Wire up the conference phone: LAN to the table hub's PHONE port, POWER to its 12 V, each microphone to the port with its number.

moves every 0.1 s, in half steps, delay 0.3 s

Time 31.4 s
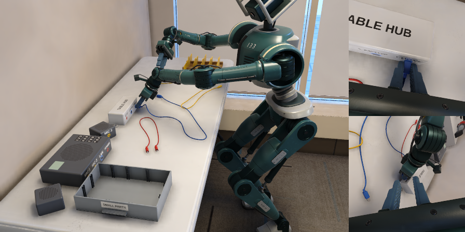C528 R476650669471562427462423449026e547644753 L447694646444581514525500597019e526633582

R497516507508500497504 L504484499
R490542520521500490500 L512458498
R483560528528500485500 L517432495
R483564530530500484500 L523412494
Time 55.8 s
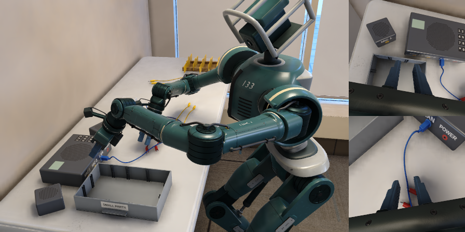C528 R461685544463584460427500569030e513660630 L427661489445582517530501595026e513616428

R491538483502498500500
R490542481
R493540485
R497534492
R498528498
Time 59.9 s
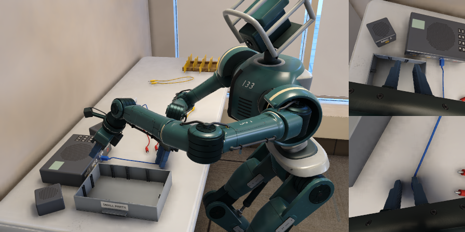C528 R477697523468593482450500587022e504671603 L427661489445582517530501595026e513616428

R491426518498472500500
R486438525498466502500
R485450529496464503500
R484464535496464503500
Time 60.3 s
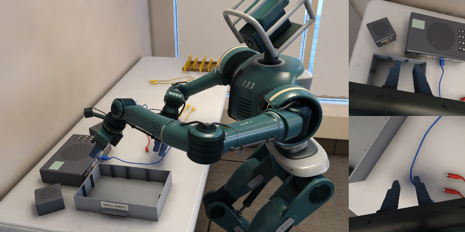C528 R476681525470592477440500580030e497659607 L427661489445582517530500595026e513616428

R481474540496464503500
R480486546496464503500
R479496551496466501500
R477500553496466501500
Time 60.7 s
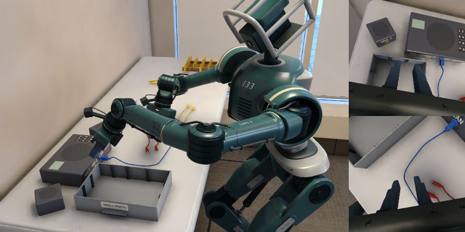C528 R473672531474591468422500563030e498654615 L427661489445582517530500595026e513616428

R478502555496464501500
R480502555496464501500
R479502553496464501500
R481508550496464501500
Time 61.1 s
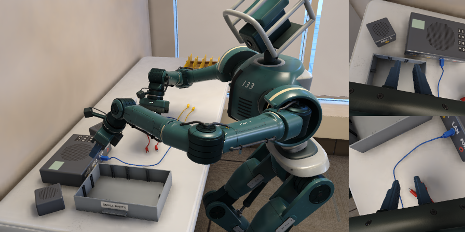C528 R469671543483590460408501540030e505651627 L427661489445582517530500595026e513616428

R484518546496464501500
R487532539496464501500
R490544534496464501500
R493556530498464498500
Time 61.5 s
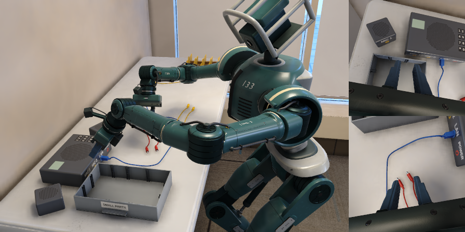C528 R464672554494588453401501514030e511649635 L427661489445582517530500595026e513616428

R495556525498466498500
R498536513498478500500
hold
R500500500
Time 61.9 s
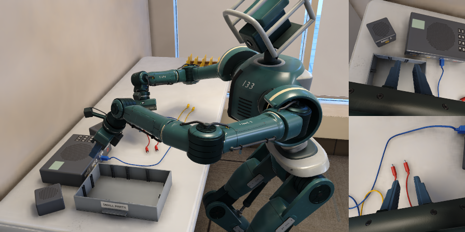C528 R462683561507587451401501487030e513650637 L427661489445582517530500595026e513616428

hold
hold
hold
R502514479500500500496
R505528458
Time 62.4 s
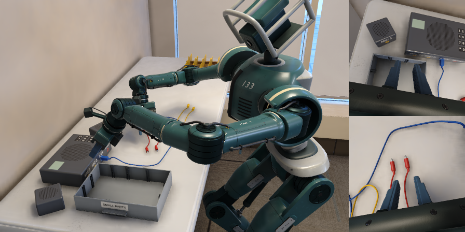C528 R462685562510587451402500481030e513652636 L427661489445582517530501595026e513616428

R505532450
R505532452500502500500
R505532462
R503530475
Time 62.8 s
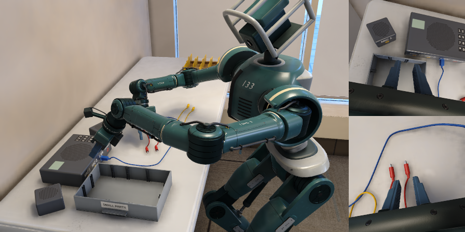C528 R463690555510587451402501480026e511655632 L427661489445582517530501595026e513616428

R500522490
R502514498
R502508500
hold
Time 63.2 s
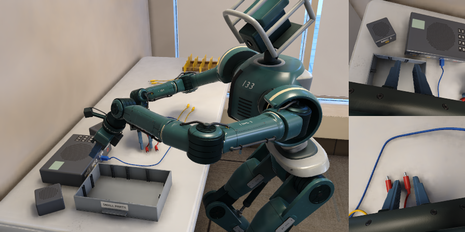C528 R463696549510587451402501481026e510658629 L427661489445582517530501595026e513616428

hold
R502506500500500500474
hold
hold
hold
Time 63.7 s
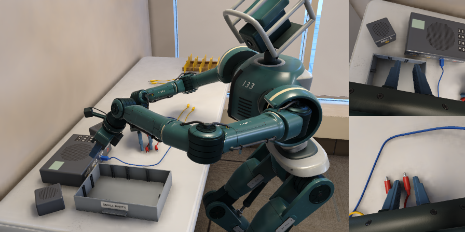C528 R463697549509587451402500482025e511659629 L427661489445582517530501595026e513616428

hold
hold
R500486500502502498500 L488508514501504504500
R498450498502508498500 L467520539504512509500
R493428495500518500500 L452530558505518513500
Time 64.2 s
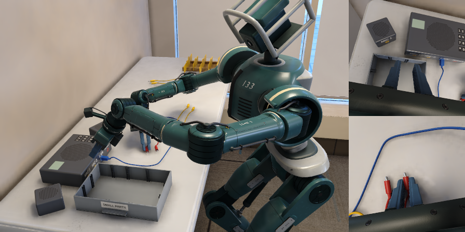C528 R463697549509587451402499482010e511659629 L427661489445582517530500595026e513616428

R489436494498528500500 L448532560507518517500
R487446494498534500500 L449534562507518517500
R487452494498536500500 L448534560507518517500
R487454494498536500500 L450534560507520517500
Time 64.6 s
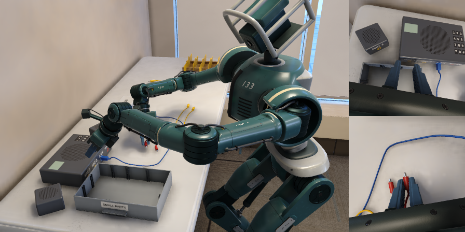C528 R463688549506587451401500489010e509656630 L421664496442578523538500593026e510620434

R487454494500536500500 L452538558509520515500
R487454494500536500500 L465532543508514513500
R487454494498536502500 L483516519
R489454496498536502500
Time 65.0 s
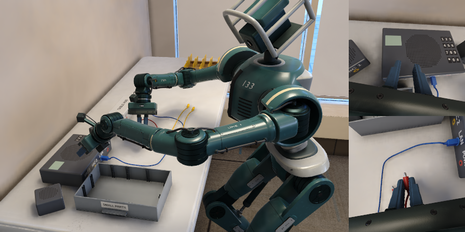C528 R460677547493586450401501515010e509652631 L410672510437569536551501586026e505629445

R487452496500536500500
R487456494500536500500
R487460494500536500500
R480466491500538502500
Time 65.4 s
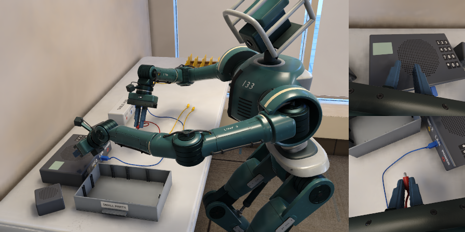C528 R457666546478586453409500542010e506649631 L406676516436564543556500583026e504634452

R473476485500536502500
R470490481500536500500 L500500500500502500500
R468504482500536500500
R473516485498536502500
